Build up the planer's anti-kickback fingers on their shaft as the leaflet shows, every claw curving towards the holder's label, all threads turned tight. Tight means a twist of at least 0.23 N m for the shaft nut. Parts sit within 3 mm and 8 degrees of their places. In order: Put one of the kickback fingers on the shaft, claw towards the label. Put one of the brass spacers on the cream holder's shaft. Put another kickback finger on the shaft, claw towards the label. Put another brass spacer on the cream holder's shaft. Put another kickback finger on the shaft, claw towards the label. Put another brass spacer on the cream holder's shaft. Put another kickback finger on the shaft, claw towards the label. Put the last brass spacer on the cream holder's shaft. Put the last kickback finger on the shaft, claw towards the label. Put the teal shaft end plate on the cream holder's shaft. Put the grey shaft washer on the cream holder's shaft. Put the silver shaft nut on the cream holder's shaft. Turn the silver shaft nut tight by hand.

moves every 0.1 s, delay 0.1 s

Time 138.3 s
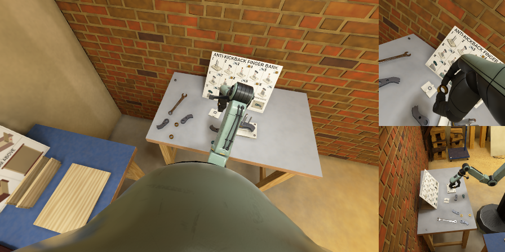C558 R542665384489599503510498600009t522536628i524574630m508554576r487552568e517655286

R547505495500482502500
R546506495500482502500
R545509495500482501500
R543511495500483501500
R536514496500484501500
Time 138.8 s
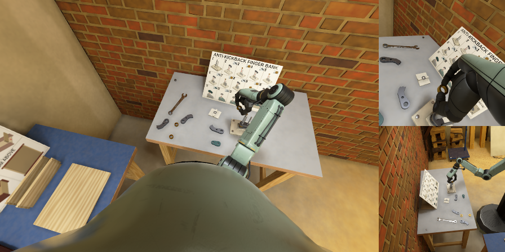C558 R569670381485599498472498596009t522536628i524574630m508554576r487552568e539644292

R528516497500486500500
R517516498499490500500
R508514499500494500500
R502508500500498499500
R500502500
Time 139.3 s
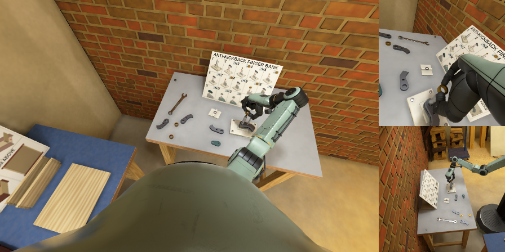C558 R578678380485599495456498590009t522536628i524574630m508554576r487552568e547638296

hold
hold
R500501500502500497500
R500501501503500495500
R500501501503500494500
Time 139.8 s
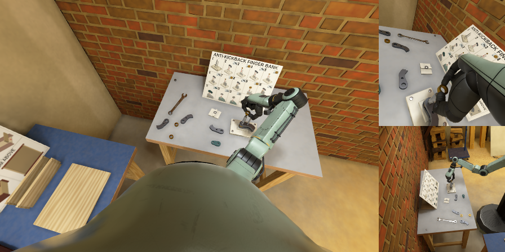C558 R578678380488599496456498590009t522536628i524574630m508554576r487552568e546639295

R500502501504500493500
R500507500
R500510500501500498500
R500513500
R499513500
